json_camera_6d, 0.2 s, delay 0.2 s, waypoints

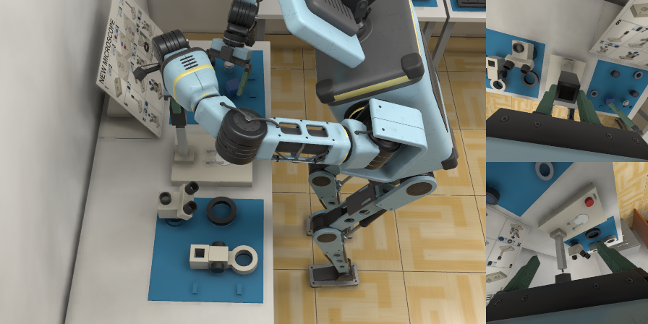R -62 -225 1782, -28 90 32, 90 37 -23, 110. L -175 -160 1641, -1 55 83, 1 -83 55, 39. Base. Camera 1585, 1 -55 -84
{"right": {"position": [-0.062, -0.225, 1.782], "rotation": [0.328, -0.222, 0.918, 0.901, 0.366, -0.233], "gripper": 0.110}, "left": {"position": [-0.175, -0.160, 1.641], "rotation": [-1.000, -0.011, -0.002, 0.008, -0.835, 0.550], "gripper": 0.039}, "base": [0.000, 0.000, 0.000]}

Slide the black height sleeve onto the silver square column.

{"right": {"position": [-0.062, -0.225, 1.782], "rotation": [0.340, -0.222, 0.914, 0.894, 0.377, -0.241], "gripper": 0.110}, "left": {"position": [-0.175, -0.153, 1.651], "rotation": [-1.000, -0.011, -0.002, 0.008, -0.835, 0.550], "gripper": 0.029}, "base": [0.000, -0.001, 0.000]}
